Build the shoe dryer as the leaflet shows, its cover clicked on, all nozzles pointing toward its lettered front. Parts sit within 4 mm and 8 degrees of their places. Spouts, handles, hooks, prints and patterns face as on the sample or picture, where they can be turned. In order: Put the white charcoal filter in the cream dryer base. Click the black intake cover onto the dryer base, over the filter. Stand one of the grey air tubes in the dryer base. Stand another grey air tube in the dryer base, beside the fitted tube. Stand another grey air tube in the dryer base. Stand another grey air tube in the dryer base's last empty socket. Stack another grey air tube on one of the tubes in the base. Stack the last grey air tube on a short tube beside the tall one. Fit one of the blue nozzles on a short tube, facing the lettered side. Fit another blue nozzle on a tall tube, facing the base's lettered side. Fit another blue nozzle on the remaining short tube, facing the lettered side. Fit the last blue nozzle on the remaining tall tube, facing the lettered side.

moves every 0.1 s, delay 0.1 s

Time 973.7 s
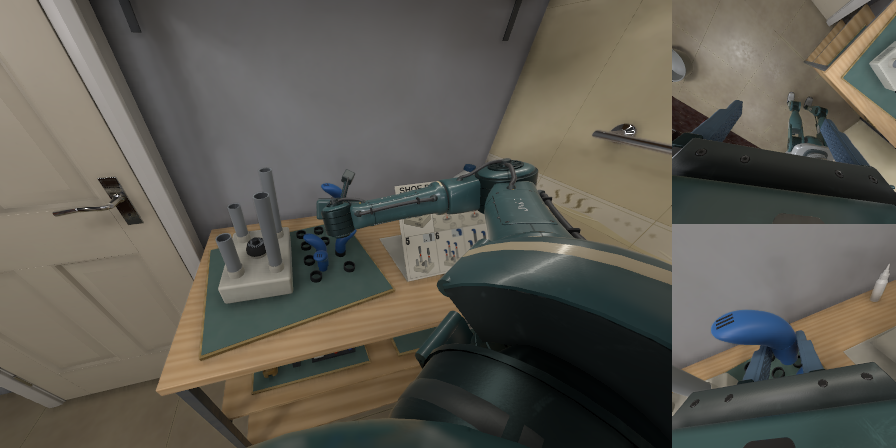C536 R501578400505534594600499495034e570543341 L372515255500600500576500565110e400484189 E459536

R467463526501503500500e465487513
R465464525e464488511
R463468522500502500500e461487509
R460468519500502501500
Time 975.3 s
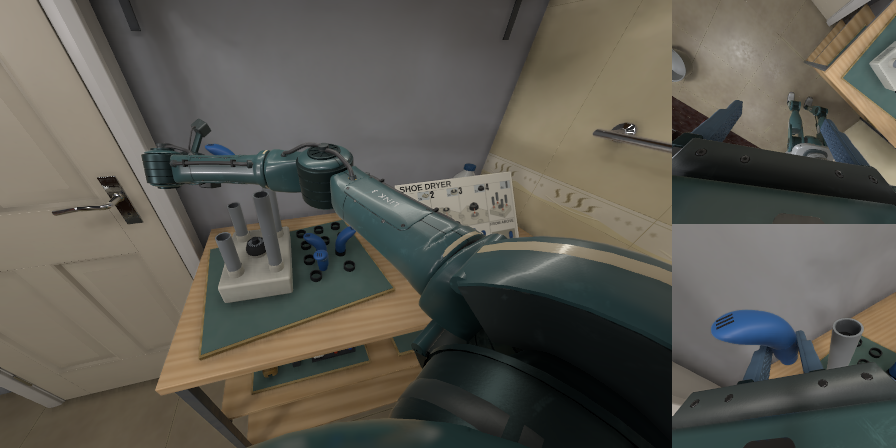C536 R429561399518534592598499481034e492538333 L372514255500600500576500565110e400484189 E459536

R491538489
R497529496500500500500
R500515499
hold
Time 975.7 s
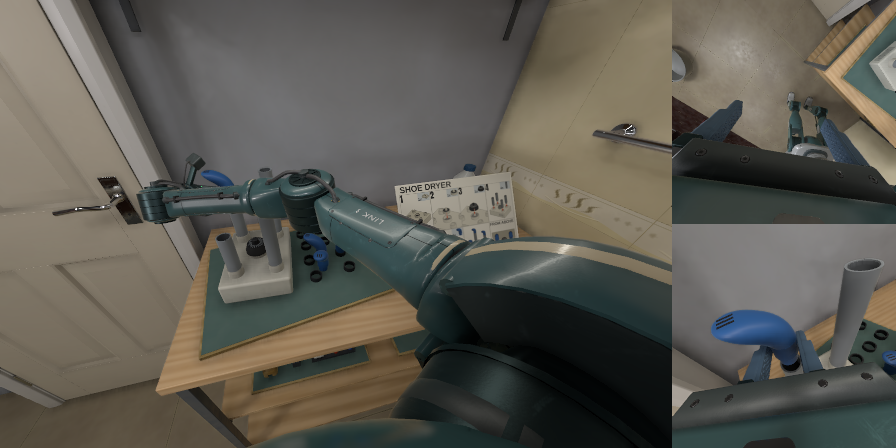C536 R427574396519534592598499480034e489545330 L372515255500600500576500565110e400484189 E459536

hold
hold
R501500500500501500500
R501501499500502500500
R501503499
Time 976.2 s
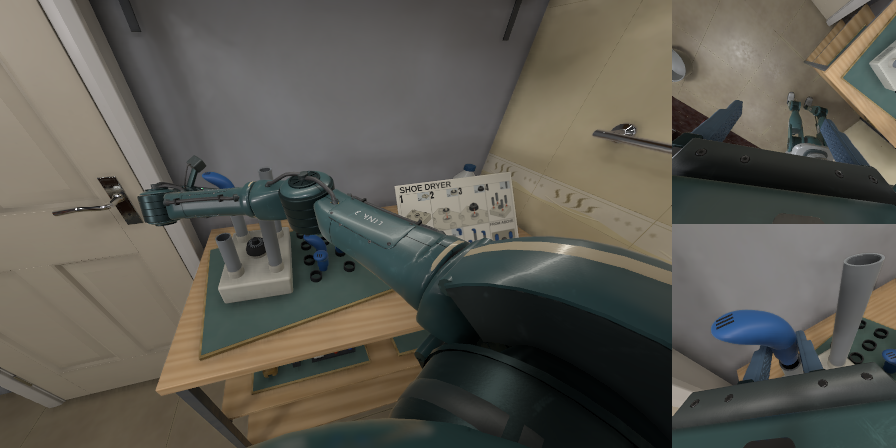C536 R427574395520534592598499479034e489545329 L372515255500600500576500565110e400484189 E459536

R500503499
R500504500501500500500
R500505500
R500507500500500500500
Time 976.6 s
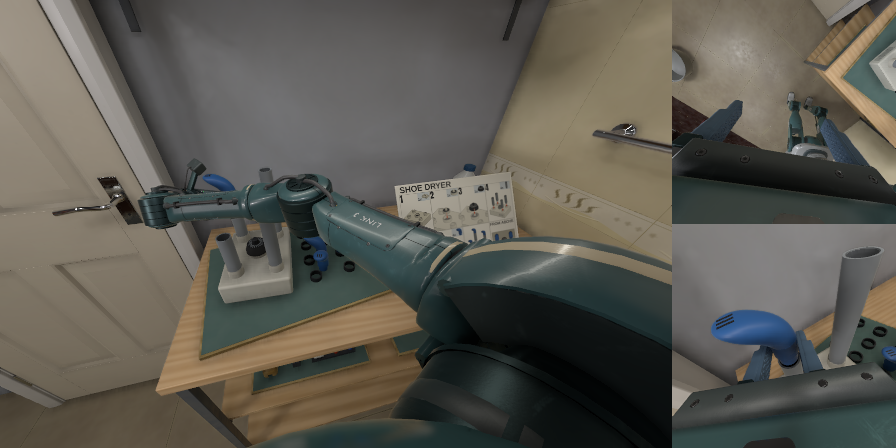C536 R427576395520534592598500479034e488546329 L372515255500600500576500565110e400484189 E459536

R500508500
R500510500498500500500
R500512501
R500509501
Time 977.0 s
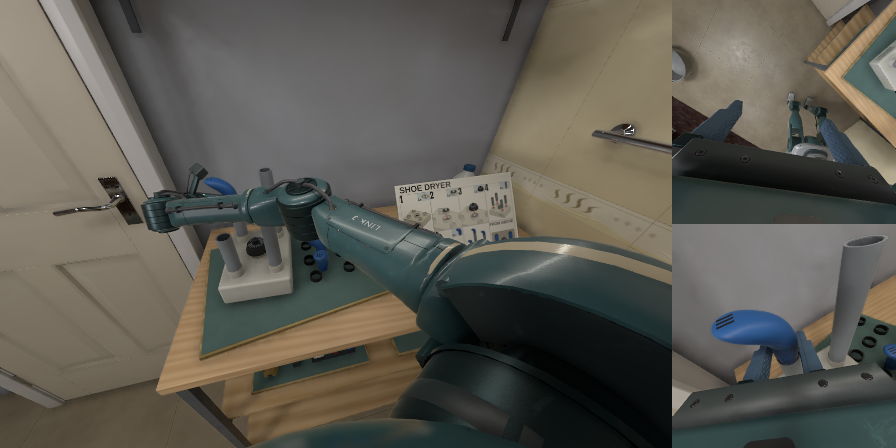C535 R427579396520534592598499479034e488548329 L372515255500600500576500565110e400484189 E459536

hold
hold
R500507501
R501510501
R501511501499500500500
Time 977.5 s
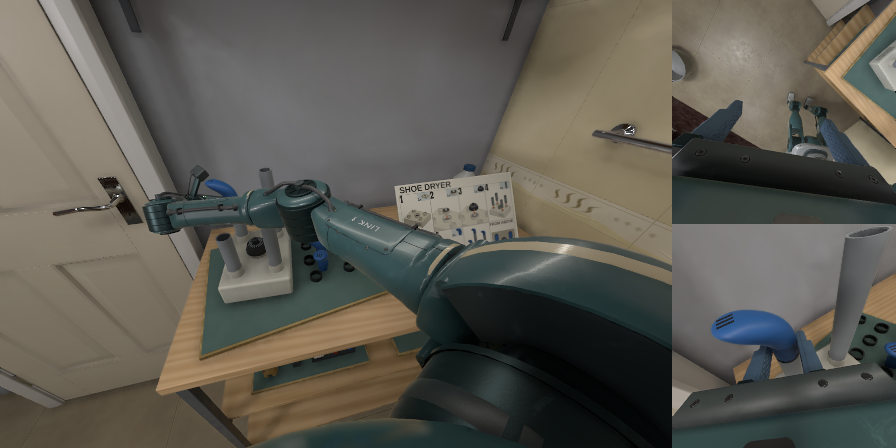C535 R427580396520534592598499479034e488549329 L372515255500600500576500565110e400484189 E459536

R501510501
R500509501
R500509501498500500500
hold
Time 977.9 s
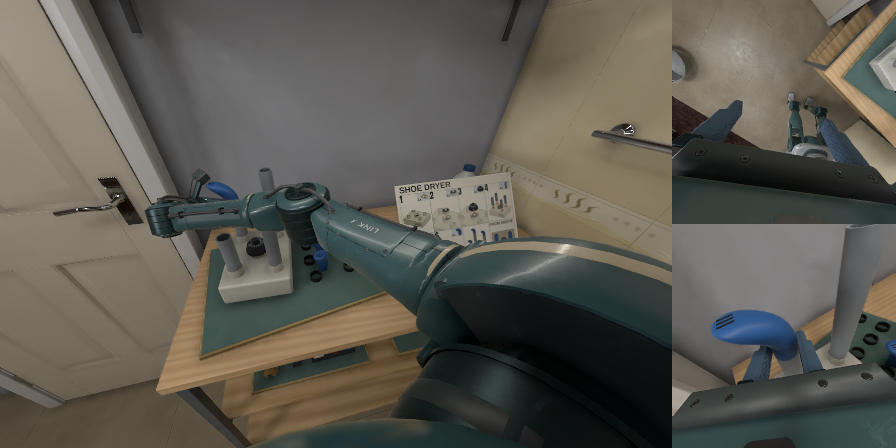C535 R427581396520534592598500479034e487549329 L372515255500600500576500565110e399484189 E459536

hold
R500504501499500500500
R500500500500500500500
R500499500
R500499500500500500518
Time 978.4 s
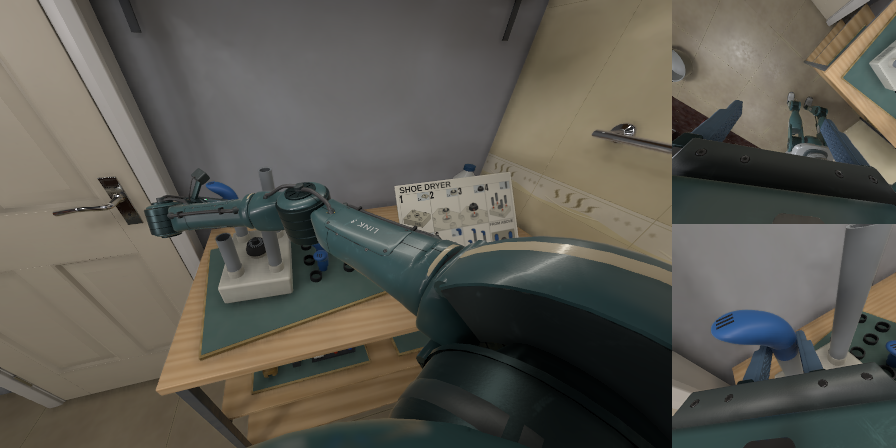C536 R427581395520534592598499479034e488549328 L372515255500600500576500565110e400484189 E459536

hold
hold
hold
hold
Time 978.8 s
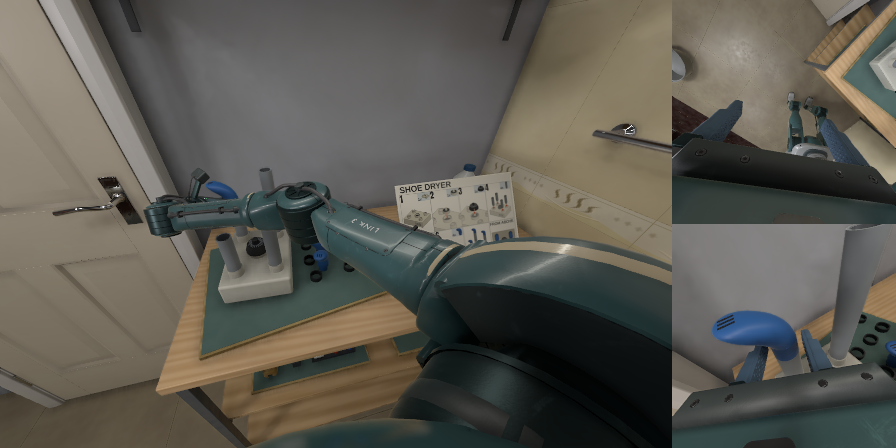C536 R427581395520534592598499479052e488549329 L372515255500600500576500565110e400484189 E459536

hold
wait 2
R499496491
R497492480
R494488468500499500500
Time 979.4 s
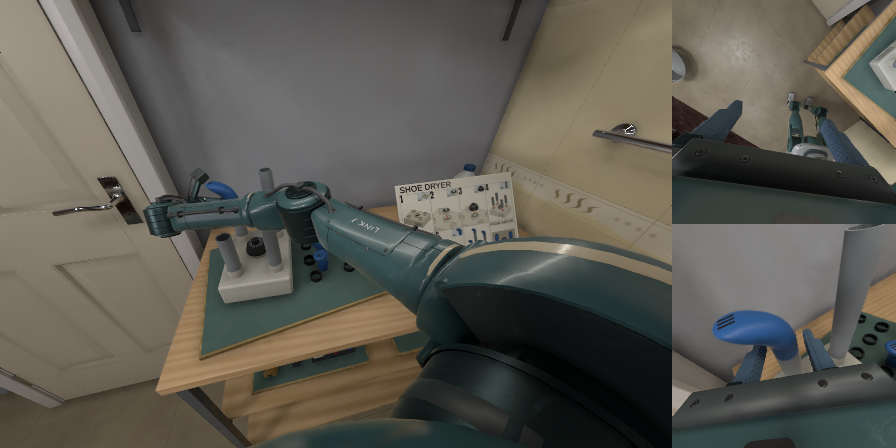C536 R427580393520534592598499479052e488548329 L372515255500600500576500565110e400484189 E459536

R493486460500497500500
R494486453500495500500
R498488449500493499500e505488505
R505492447500492499500e508492507
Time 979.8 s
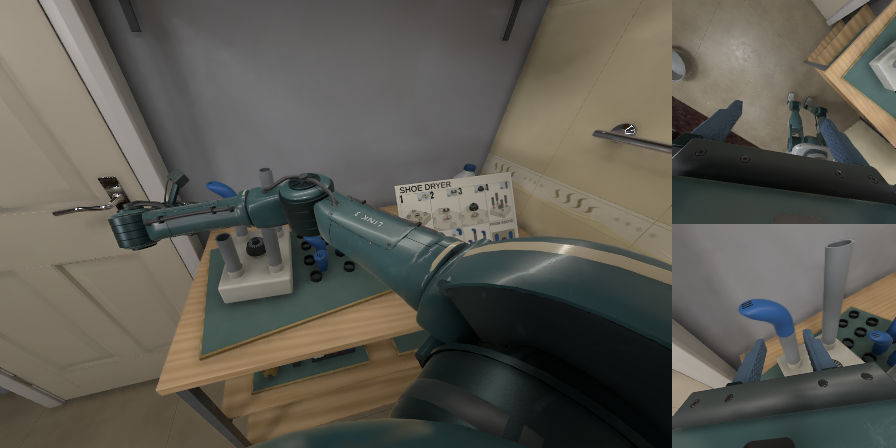C536 R424574375515534593599500485052e490544331 L372515255500600500576500565110e400484189 E459536

R512498448500492499500e510496508
R520508454500491500500e515501511
R528516461500490500500e517492513
R535525472500490500500e520492514
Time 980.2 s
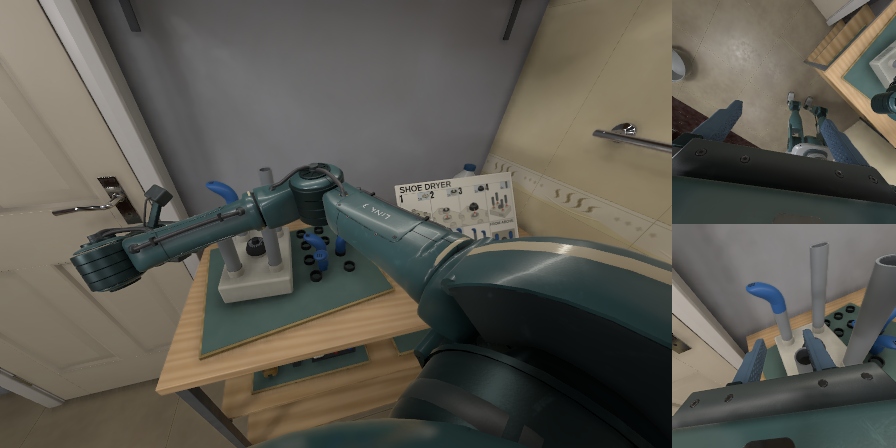C536 R429575354501534594600500499052e496542335 L372515255500600500576500565110e400484189 E459536

R539531480500489499500e524497515
R539536488500489499500
R539537495500489500500
R540537500499488500500
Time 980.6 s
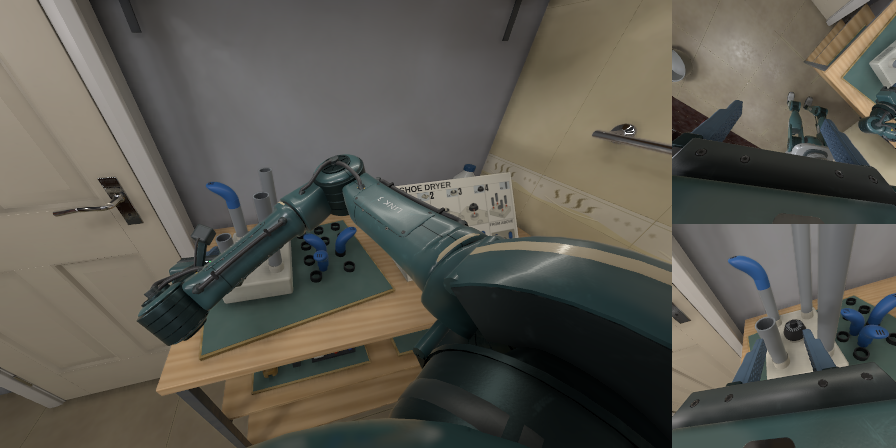C536 R445588346486533593599499516052e507544341 L372515255500600500576500565110e400484189 E459536

R540536504499488500500
R541533507500489500500
R542531510500489499500e549507511
R544527511500489499500e565513509
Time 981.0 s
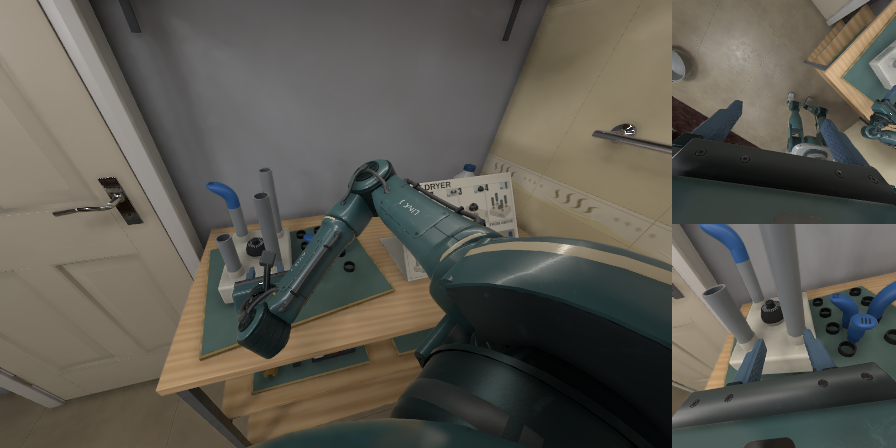C536 R462602347469533589595500533052e526547347 L372515255500600500576500565110e400484189 E459536

R546523512499489500500e578518501
R547519513499489501500e585513492
R547516514500490501500e587508482
R546514517500491500500e583502473
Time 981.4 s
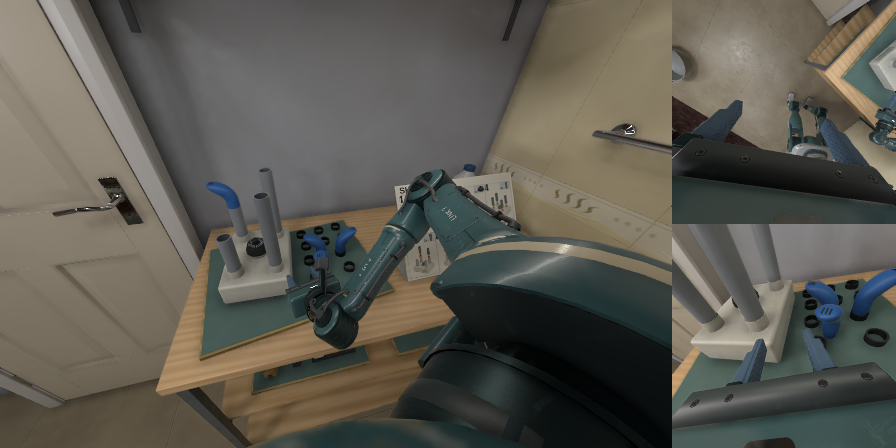C536 R482612352455534583588500548052e561553343 L372515255500600500576500565110e399484189 E459536

R541513522501492500500e571497469
R530513526501494500500e550496474
R516513526500496500500e526499484
R501511525500497500500e506501496
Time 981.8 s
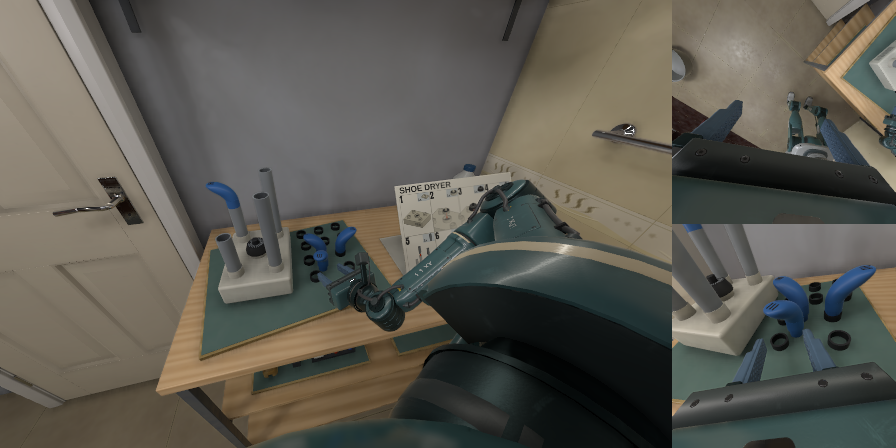C536 R497617362447533578583498556052e583552333 L372515255500600500576500565110e399484189 E459536

R493509520500498500500
R493505511
R497502504
hold
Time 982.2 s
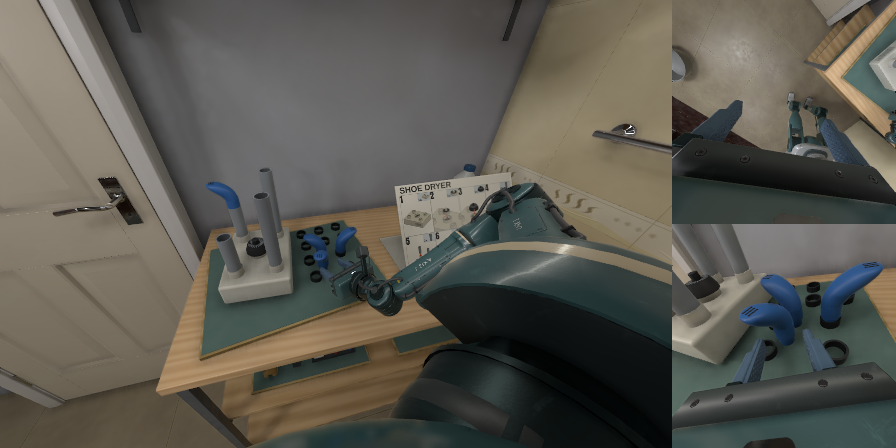C536 R496621369445533577581498559052e581553334 L372515255500600500576500565110e400484189 E459536

hold
R496502505
R492504510
R490506514500499501500
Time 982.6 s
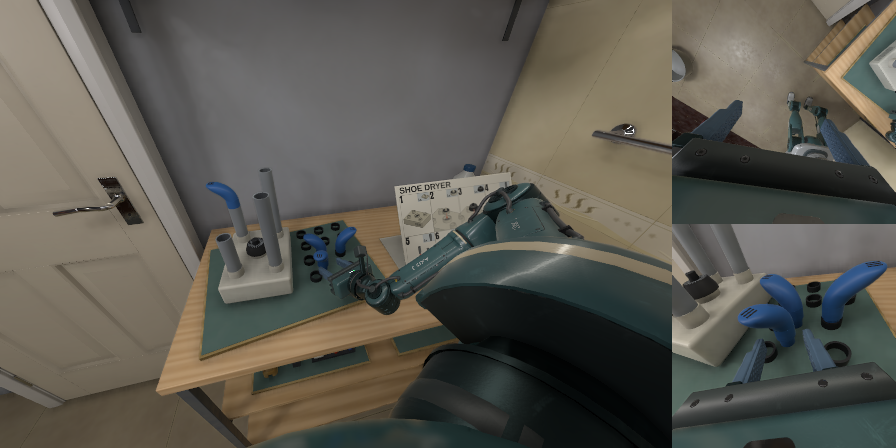C536 R494621371445533577581498559052e580553335 L372515255500600500576500565110e400484189 E459536

R489506514
R490506513
R491505511
R494504508
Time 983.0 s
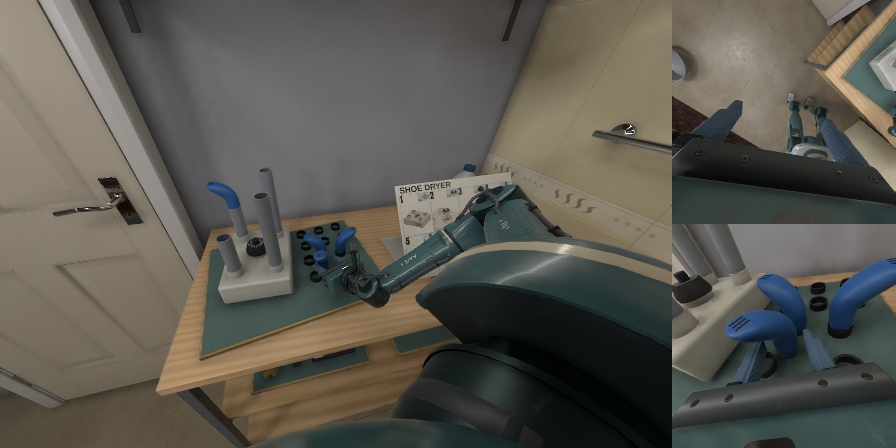C536 R490624376444533576581499559052e575555337 L372515255500600500576500565110e400484189 E459536

R497502504500500500476
R499501502
hold
hold
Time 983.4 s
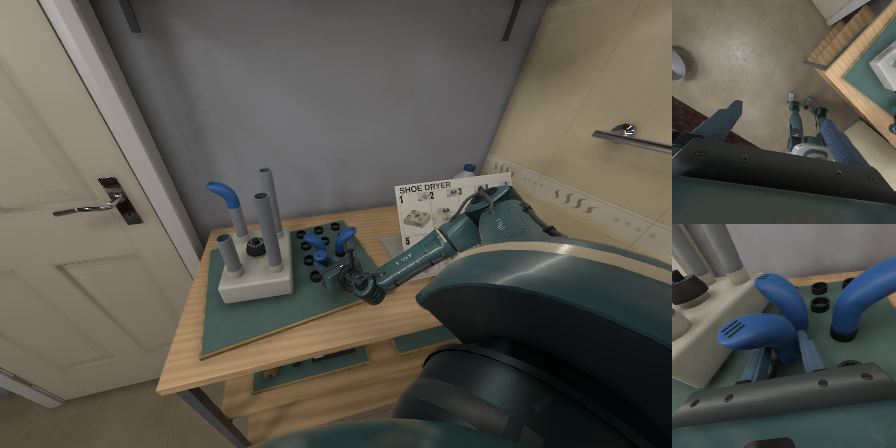C536 R489625378444533576580499559034e574556338 L372515255500600500576500565110e400484189 E459536

hold
R500489500
R500476501499502500500
R500461502500506500500
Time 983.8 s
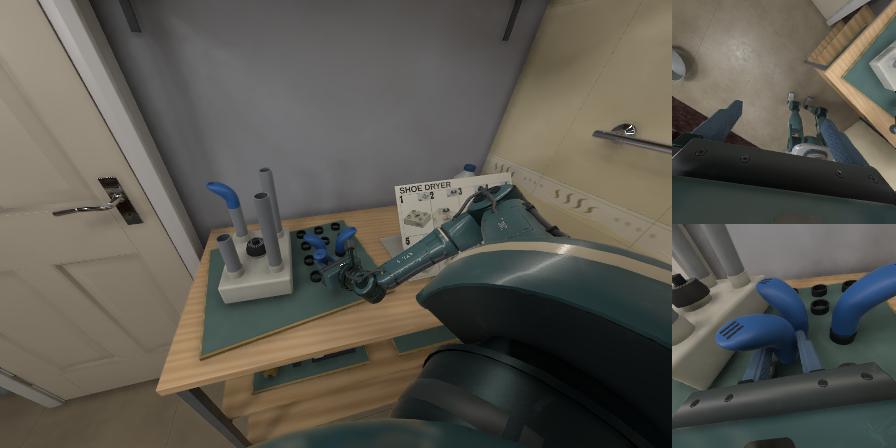C536 R489620378445533577581499558034e577554337 L372515255500600500576500565110e400484189 E459536

R501452502500510500500
R501446504500513500500e505485499
R501445505500516500500e499486503
R501447506500517500500e490489506
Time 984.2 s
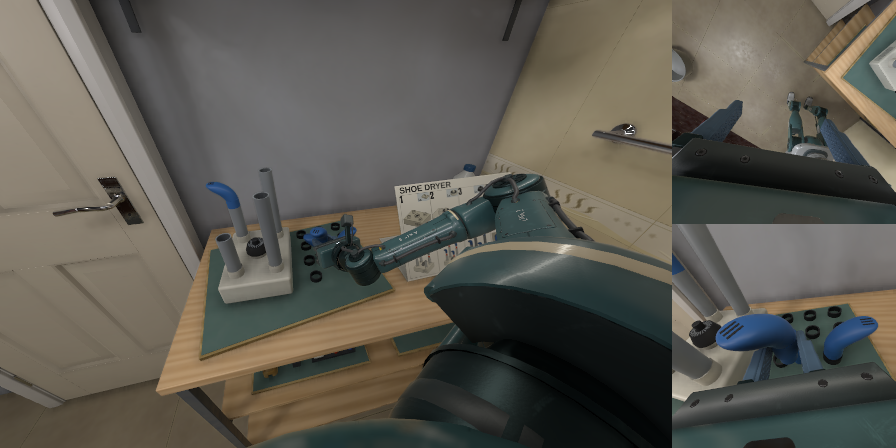C536 R490598380460533585591500542034e579547336 L372515255500600500576500565110e400484189 E459536

R500449506500518500500e483488510
R498451507500519500500
R497453509500519499500
R495456511500519499500
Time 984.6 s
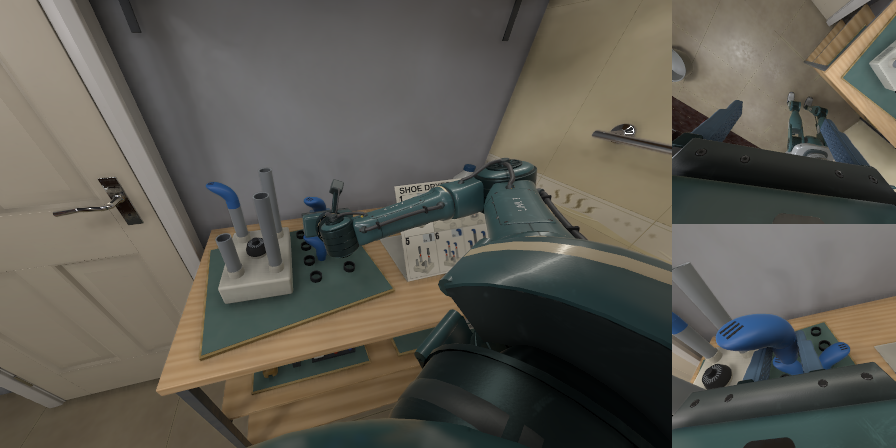C536 R489577383485534593599500516034e570543341 L372515255500600500576500565110e400484189 E459536

R493458511501519500500
R491459512501520500500
R488459513501520500500
R483461512500519500500e451480506
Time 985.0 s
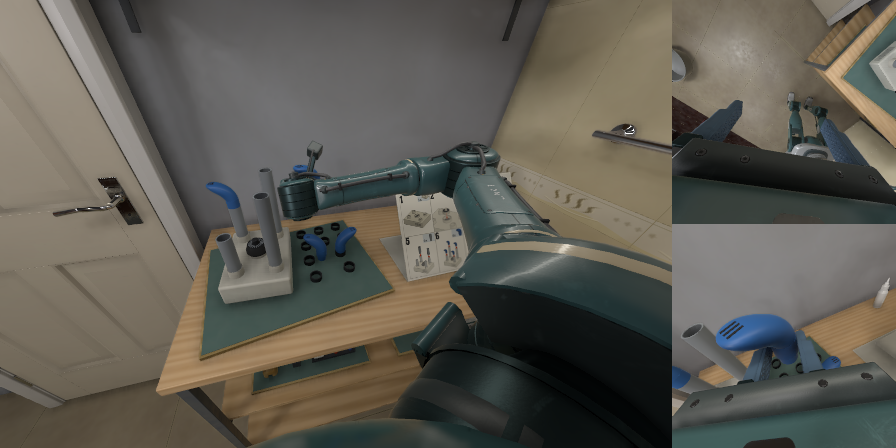C536 R485559388512533594599500487034e553537346 L372515255500600500576500565110e400484189 E459536

R477463511500519500500e447481503
R469468511501519500500e440478498
R462476510501518500500e433471490
R460484511501516500500e435477484
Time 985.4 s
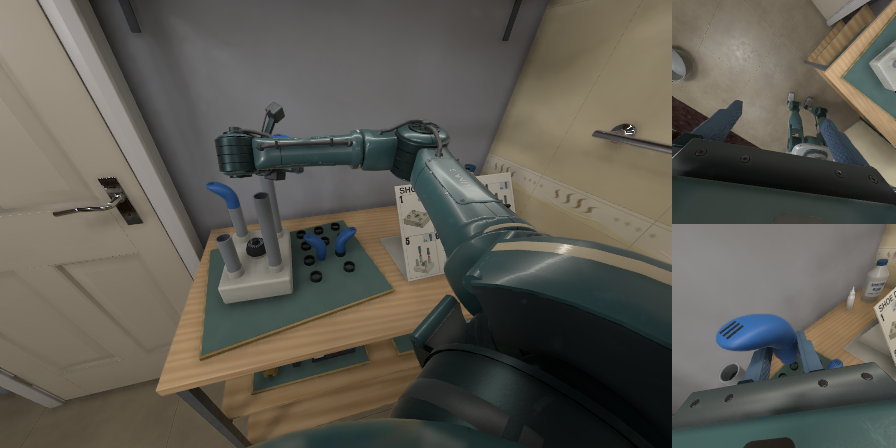C536 R473546393538533586592500460034e527527345 L372515255500600500576500565110e399484189 E459536

R460490513501513500500
R463498514500511501500
R466505513500509501500
R476509510501505500500
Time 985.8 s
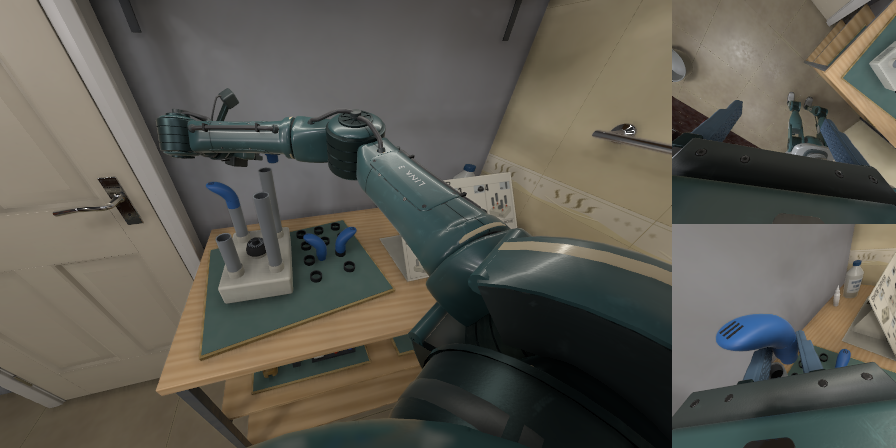C536 R457544398553534578583500444034e501526336 L372515255500600500576500565110e400484189 E459536

R488513506501502499500
R497512504
hold
hold
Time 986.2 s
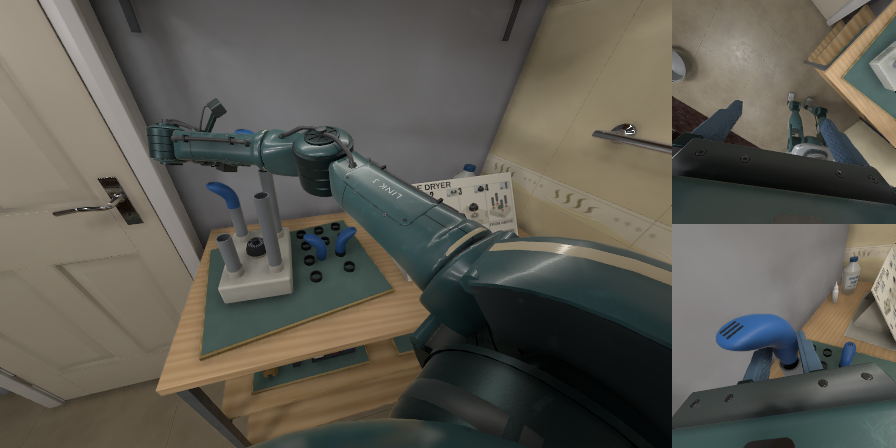C536 R454548399554533577582500442034e495529333 L372515255500600500576500565110e400484189 E459536

hold
R499502500501501500500
R499504500
R499504500501501500500
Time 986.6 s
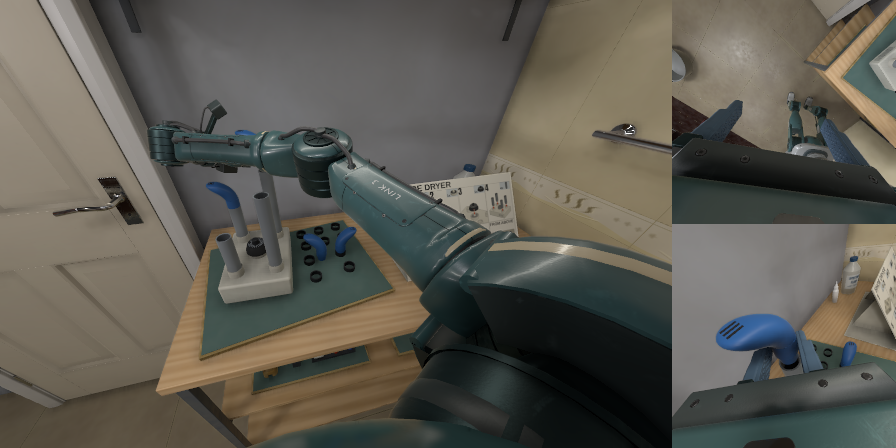C536 R454549399555533577581500442034e495530333 L372515255500600500576500565110e400484189 E459536

R499504499
R500505499
R500506500
R500506501
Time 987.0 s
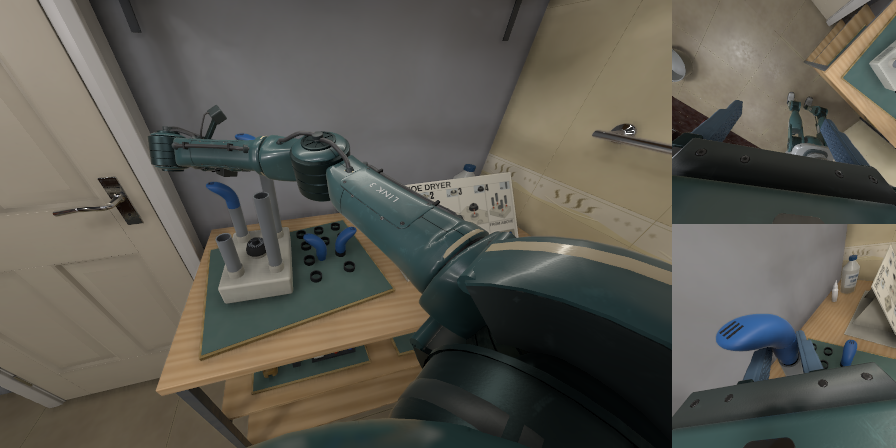C536 R454551399555532577581501441034e494531333 L372515255500600500576500565110e400484189 E459536

R500507500
R500510500499500501500
R500511501498500501500
hold
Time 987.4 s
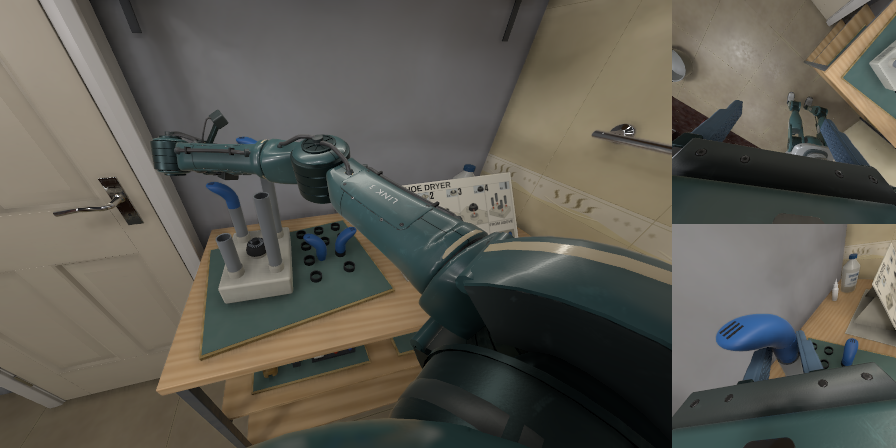C535 R454553399555532577581501441034e494532334 L372515255500600500576500565110e400484189 E459536

R500506501
hold
hold
R500508501
R500512501498500500500
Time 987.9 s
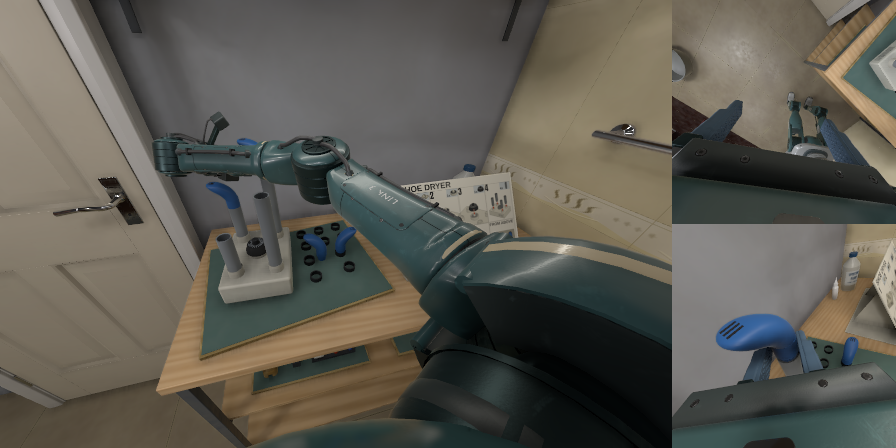C535 R454553400555532577581501441034e494533334 L372515255500600500576500565110e400484189 E459536

R499513501
R499512500
hold
hold
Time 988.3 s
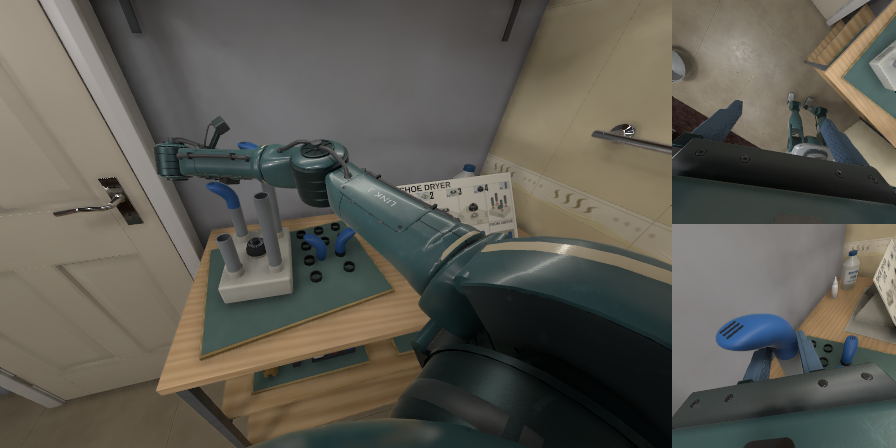C535 R454556400556532577581501441034e494534334 L372515255500600500576500565110e399484189 E459536

R499510502
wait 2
R500512502497500501490
R500514502
R499516502
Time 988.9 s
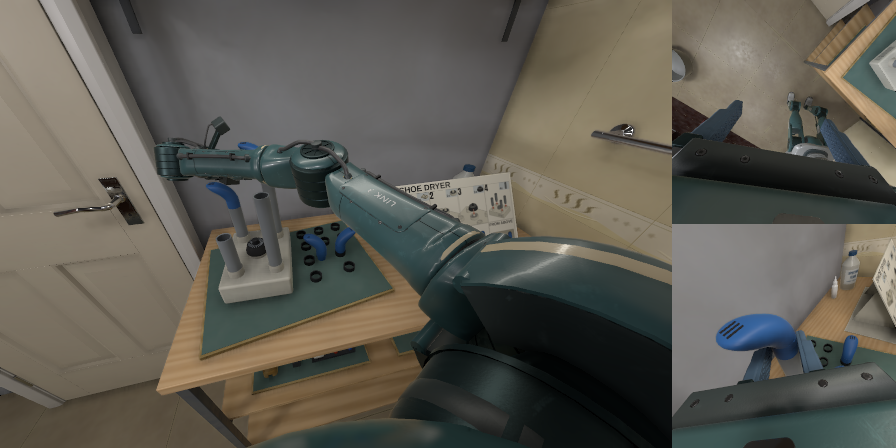C535 R454556400556533576581501441034e494534334 L372515255500600500576500565110e399484189 E459536

R499518502497500501500
hold
hold
R499509502498500501500
R499502501500500501500
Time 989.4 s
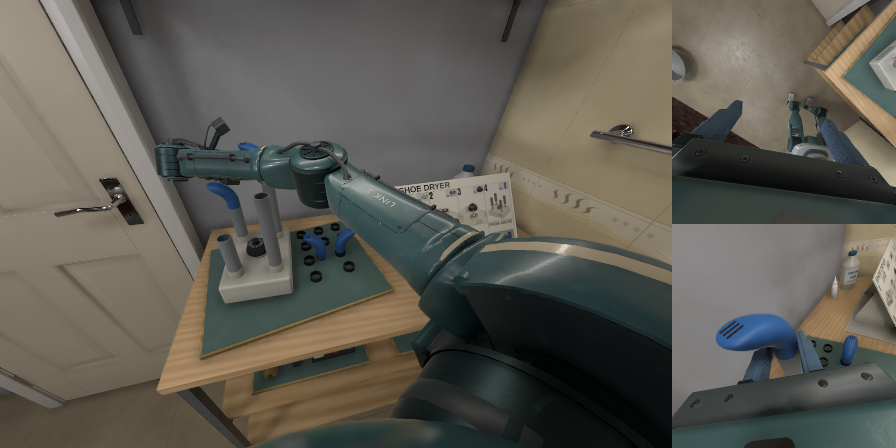C535 R454556400556532576581501441034e493534334 L372515255500600500576500565110e399484190 E459536

R499500501
R499499501500500501519
hold
hold
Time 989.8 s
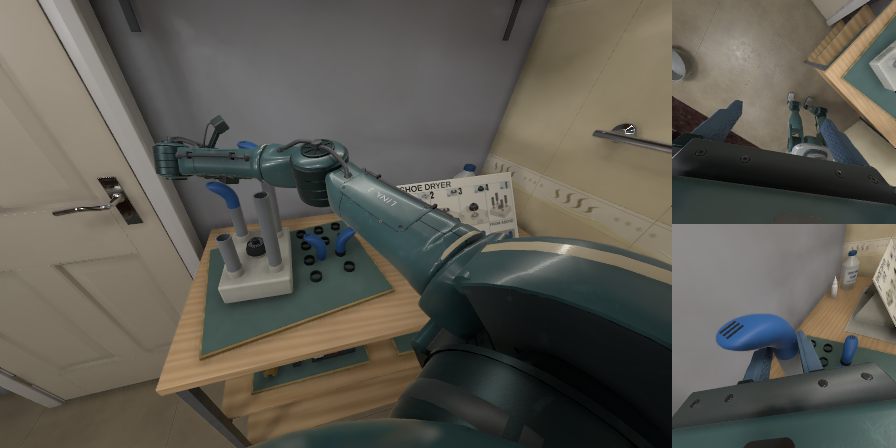C536 R454555399556533576581501441034e494534333 L372515255500600500576500565110e400484189 E459536

R500499500501500500500
hold
hold
hold
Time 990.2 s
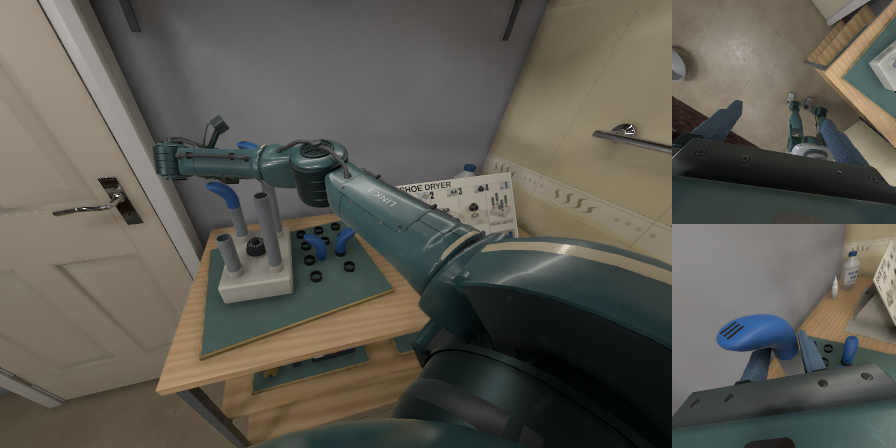C536 R454555399556532577581501441047e494534333 L372515255500600500576500565110e400484189 E459536

hold
hold
hold
R494497491
R488493482
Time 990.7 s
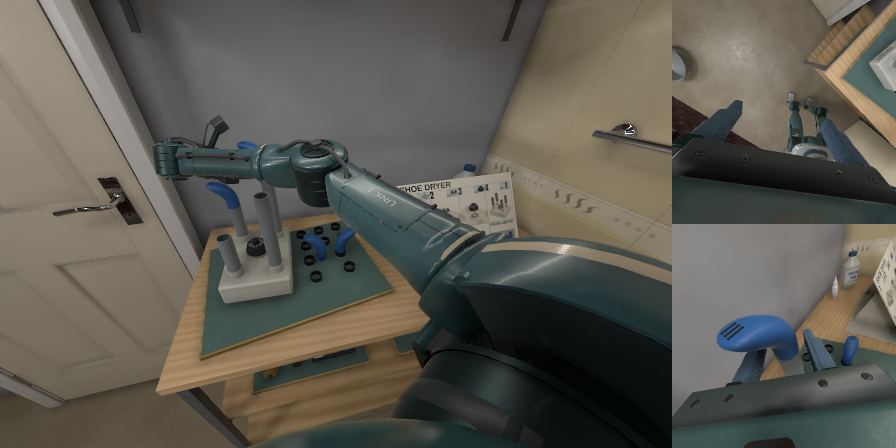C536 R453555398556532576581501441053e493534333 L372515255500600500576500565110e400484189 E459536

R482490473500498500500
R481489466500497500500e493488492
R483490457500495500500e496469490
R487493450500493500500e500457488
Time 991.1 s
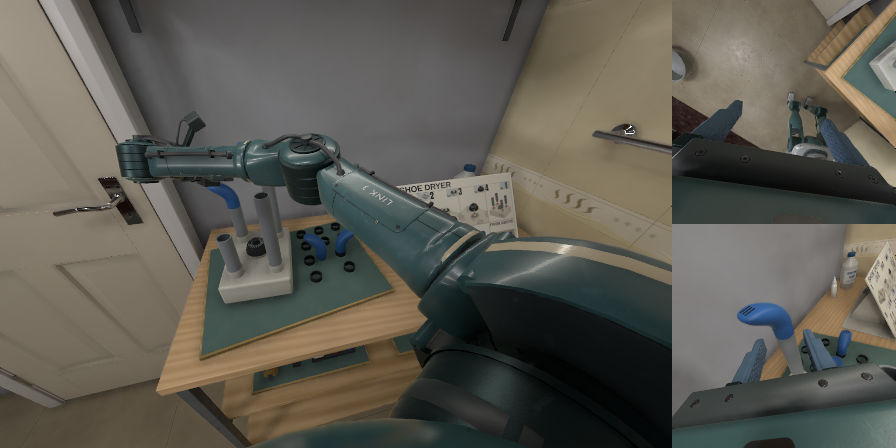C536 R445550384552532579584502445053e490527329 L372515255500600500576500565110e400484189 E459536

R497499448500492500500e505456489
R506504448499491500500e509459490
R516509451499490499500e514465494
R523513455499490500500e517471497
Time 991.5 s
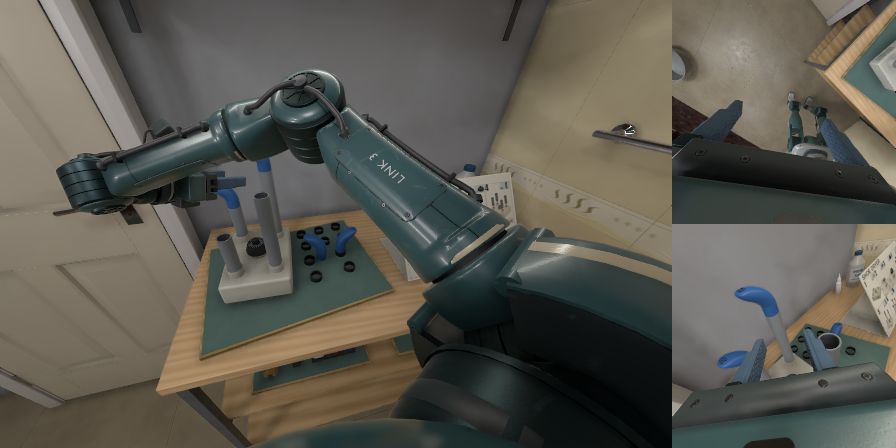C536 R446551362540532586591501458053e494510325 L372515255500600500576500565110e400484189 E459536

R532517464499489500500e520472498
R538521473499488500500e521470495
R541527485499488500500e520473494
R542532494499488500500e520485501
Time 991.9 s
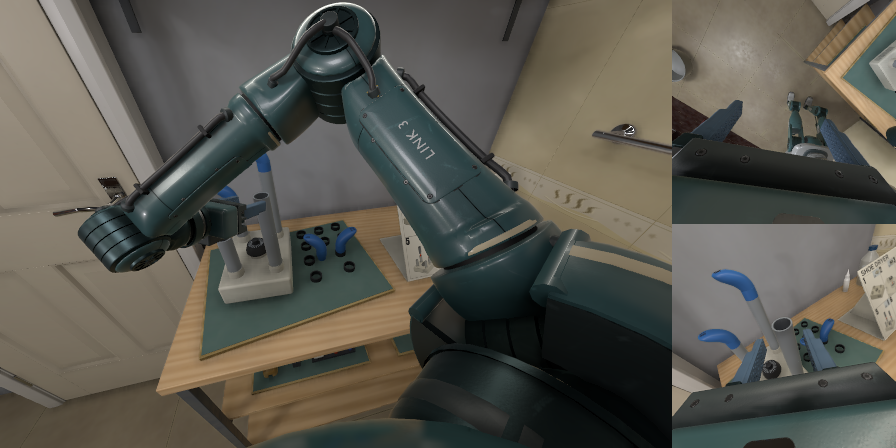C536 R460560350524532592597501475053e502498323 L372515255500600500576500565110e399484189 E459536

R538536504499488500500e519500512
R534540511499487500500e520514522
R529542515499488500500e517521524
R526544518499488499500e517526524
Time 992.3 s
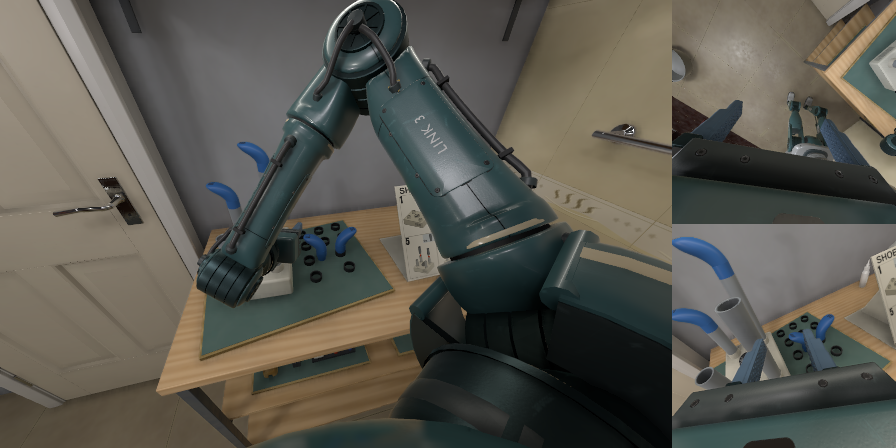C536 R475576353506533594600501493053e510501331 L372515255500600500576500565110e399484189 E459536

R521545520499487499500e530542534
R518546522499487500500e549560541
R518546524500489501500e558565535
R516545524500489501500e558557522
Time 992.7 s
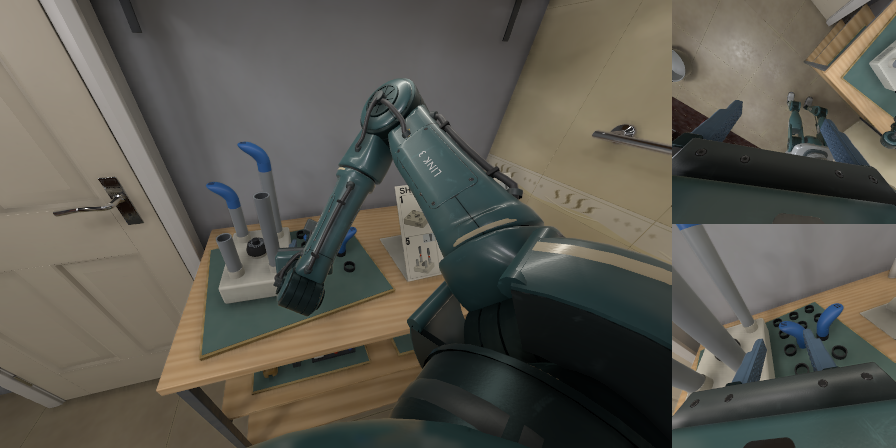C536 R484596362490534594599501511053e528523345 L372515255500600500576500565110e399484189 E459536

R514545524500490500500e550550511
R513544525501491500500e542539505
R510540525500492500500e533533500
R507534523500494500500e526527498 Le501502502
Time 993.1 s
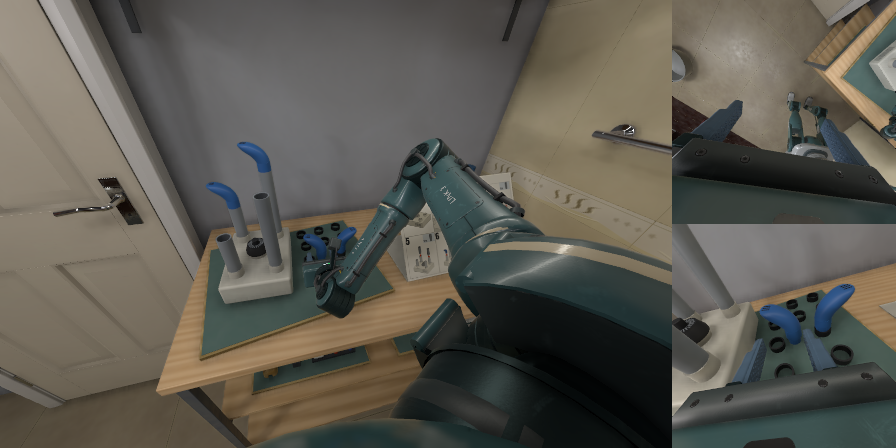C536 R490614372478533592597500523053e546541347 L372515255500600500576500565110e400484189 E459536

R502522520500496500500e519520497
R499512516e513514497
R498506509e506506499
hold
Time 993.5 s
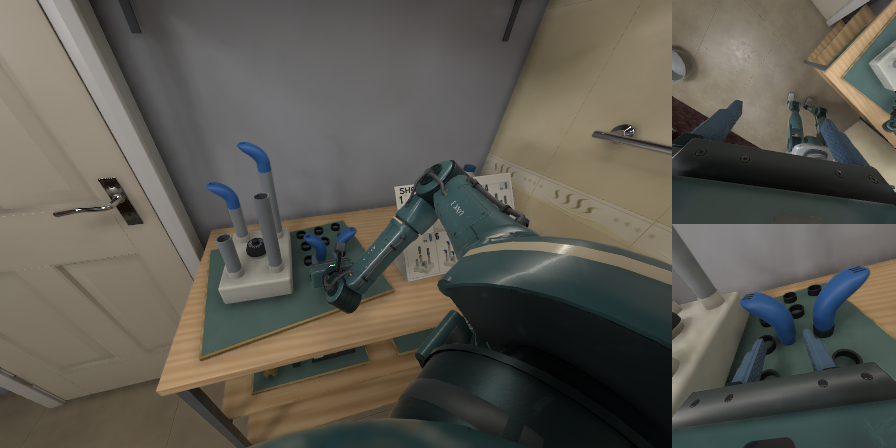C536 R491621379475533591596500527053e552548346 L372515255500600500576500565110e400484189 E459536

hold
hold
R499501506500499500500e504502499
R497503512e509506498
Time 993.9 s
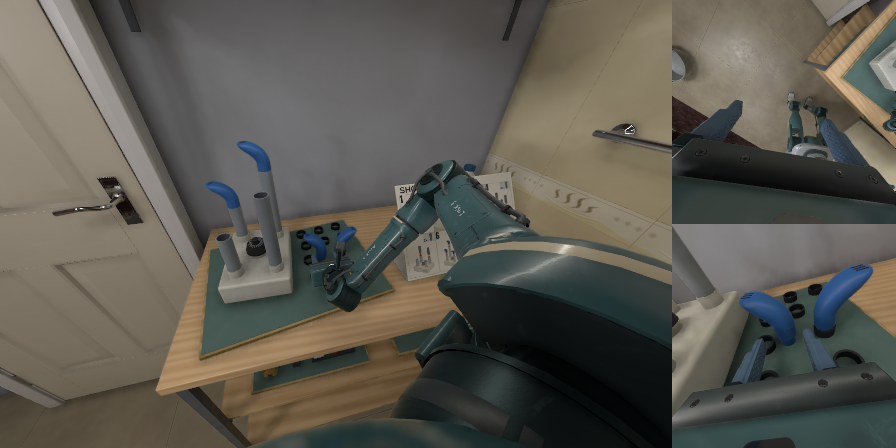C536 R490621380474533591596500527053e553548346 L372515255500600500576500565110e400484189 E459536

R496506516e507509498
R495507517e506510498
R495506516e504510498
R496505514e504509498
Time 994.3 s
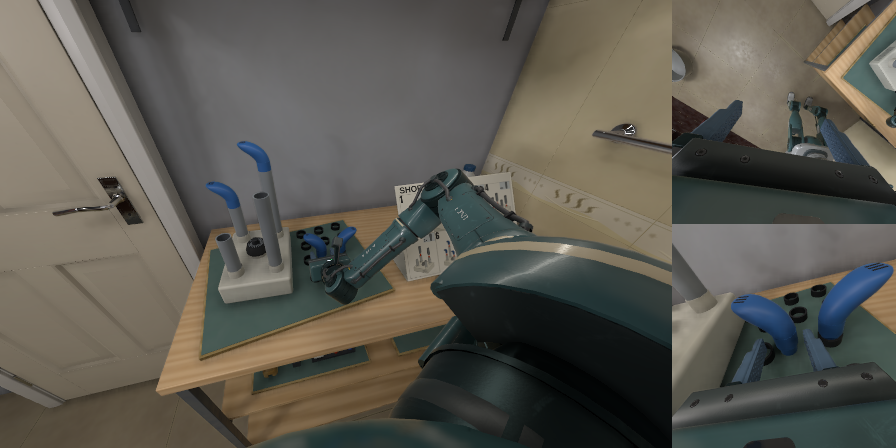C536 R488624387474533591596500528053e555552345 L372515255500600500576500565110e400484189 E459536

R498503509e503508498
R499502504500500501476e505506498
R499501502e505505498
Re505505498
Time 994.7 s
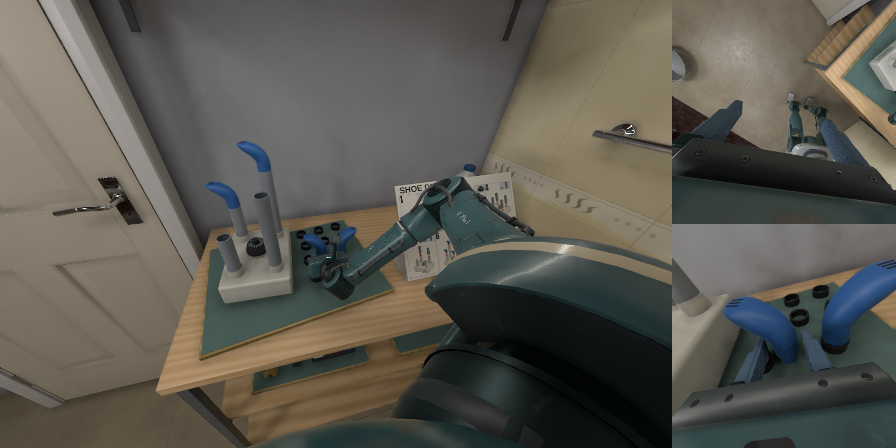C536 R488625390474533591596500527038e556555344 L372515255500600500576500565110e400484189 E459536

hold
R500500500
hold
R500500500500500500493
R500499500500500500504
R500491500
